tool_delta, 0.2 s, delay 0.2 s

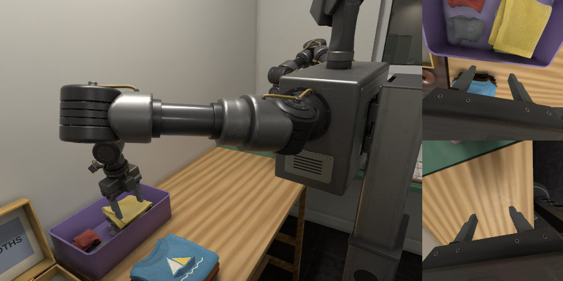R 284 481 1213, -3 100 2, 82 4 -57, 70. L -268 488 707, 8 99 11, 56 -14 82, 72. Base. Camera 662, -2 37 93, 100 4 0

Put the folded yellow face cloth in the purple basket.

R499500500 L549482513469499506482
